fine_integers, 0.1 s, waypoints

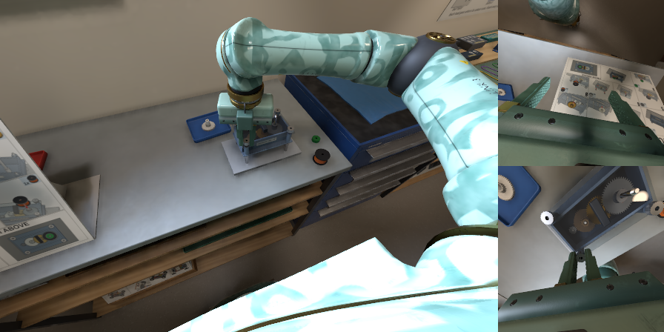R 473 -136 927, 0 0 -100, -39 -92 0, 16. L 402 337 1106, 0 -1 -100, 1 100 -1, 110. Base. Head -21 55. Camera 169 -26 1278, 53 -20 -82, -36 -93 0
47308,-13580,92702,30769,-6309,-12,1575,40233,33691,110552,134,31411,-134,11000,0,0,0,-3669,9628

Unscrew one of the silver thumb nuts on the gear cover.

47322,-13562,92582,31349,1889,-15,871,40178,33759,110589,-14,31427,10,11000,33,46,-11,-3669,9628
